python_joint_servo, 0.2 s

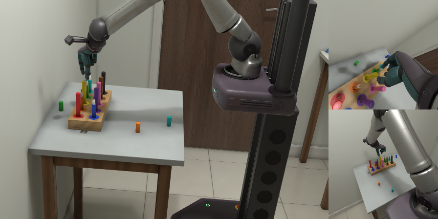R joints -12 44 -8 86 -46 43 99, 641 -43 161, 1 -3 -100, 49 -87 3, 18, tips 15 23 125, 16 67 125, 6 43 74, -10 40 66, -22 40 59. Torso joints 701. Base. Camera 344 1515 790, -1 -90 -44, -100 -3 8
arm.servo_j([-0.204, 0.766, -0.146, 1.504, -0.800, 0.757, 1.729])
arm.gripper.move(0.018)
arm.move_thumb(0.015, 0.023, 0.125)
arm.move_index(0.016, 0.067, 0.125)
arm.move_middle(0.006, 0.043, 0.074)
arm.move_ring(-0.010, 0.040, 0.066)
arm.move_little(-0.022, 0.040, 0.059)
torso.move(0.701)
base.move(0.000, 0.000, 0.000)

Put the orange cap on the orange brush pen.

arm.servo_j([-0.314, 0.659, -0.175, 1.695, -0.831, 0.741, 1.855])
arm.gripper.move(0.016)
arm.move_thumb(0.015, 0.025, 0.124)
arm.move_index(0.015, 0.069, 0.125)
arm.move_middle(0.006, 0.044, 0.073)
arm.move_ring(-0.010, 0.040, 0.065)
arm.move_little(-0.021, 0.040, 0.059)
